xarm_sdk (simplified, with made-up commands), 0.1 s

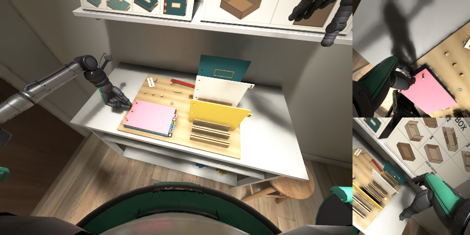R 413 -269 412, 0 0 -100, 100 0 0, 96, tips 15 -12 123, 21 106 124, 4 106 125, -13 107 122, -28 104 102. L 486 237 58, -25 -79 -57, -11 -56 82, 1, tips 14 -41 123, 23 -56 125, 6 -57 126, -10 -43 56, -22 -42 51. Base. Head 1 52. Camera 103 1 525, 55 2 -83, 2 -100 0
right.set_servo_cartesian([412.6, -268.7, 412.5, -179.9, 0.0, 90.0])
right.set_gripper_position(850)
right.move_thumb(15.0, -12.0, 123.1)
right.move_index(21.1, 105.6, 124.2)
right.move_middle(4.0, 106.3, 125.3)
right.move_ring(-12.5, 106.7, 121.6)
right.move_little(-28.1, 104.4, 102.2)
left.set_servo_cartesian([486.2, 237.3, 58.4, 124.5, 3.1, -15.2])
left.set_gripper_position(6)
left.move_thumb(14.4, -41.0, 123.0)
left.move_index(23.1, -56.4, 125.2)
left.move_middle(5.7, -57.0, 126.3)
left.move_ring(-10.1, -43.1, 55.8)
left.move_little(-22.0, -42.2, 50.8)
base.move(0.0, 0.0, 0.0)
head.move(1.4, 52.4)

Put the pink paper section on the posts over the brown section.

right.set_servo_cartesian([412.6, -268.4, 412.5, -179.9, 0.0, 90.0])
left.set_servo_cartesian([489.1, 247.8, 76.9, 124.1, 1.1, -15.7])
left.set_gripper_position(66)
left.move_thumb(14.3, -35.7, 123.2)
left.move_index(23.7, -61.6, 125.8)
left.move_middle(6.7, -61.7, 126.4)
left.move_ring(-10.1, -42.7, 56.8)
left.move_little(-21.7, -42.1, 50.7)
base.move(-0.1, 0.1, 0.0)
